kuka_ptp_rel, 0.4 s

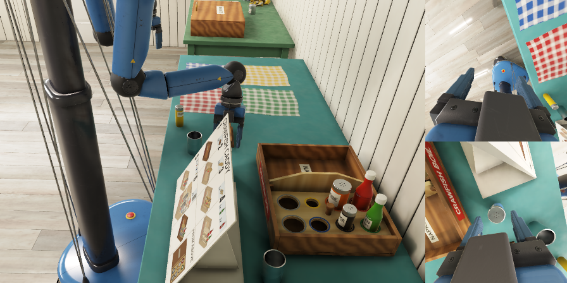R joints 17 -18 113 -15 -102 116, 266 -329 121, -20 -20 -96, -71 71 0, 64. L joints 33 0 113 0 -113 -15, 370 401 207, 0 0 -100, 30 -95 0, 94. Torso joints 841. Base. Camera -358 -1095 799, 49 66 -57, 82 -57 4

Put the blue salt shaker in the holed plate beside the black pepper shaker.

R: PTP_REL {A1 1.53, A2 -0.39, A3 -4.31, A4 -0.01, A5 4.94, A6 -0.30}
